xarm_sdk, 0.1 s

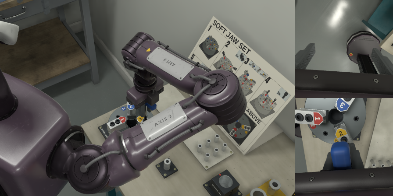R 417 -143 1041, 0 0 -100, 95 -30 0, 20. L 495 346 1214, 0 0 -100, 0 -100 0, 110. Base. Camera -191 -500 1973, 55 31 -78, 51 -86 1
right.set_servo_cartesian([417.3, -143.0, 1041.2, 180.0, 0.0, 72.3])
right.set_gripper_position(153)
left.set_servo_cartesian([495.1, 346.3, 1213.7, 179.9, 0.1, 0.0])
left.set_gripper_position(850)
base.move(0.0, 0.0, 0.0)

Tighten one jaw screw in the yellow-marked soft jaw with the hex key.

right.set_servo_cartesian([417.8, -143.1, 1041.6, 180.0, 0.1, 58.0])
right.set_gripper_position(1)
left.set_servo_cartesian([495.1, 346.3, 1213.8, 179.9, 0.2, 0.0])
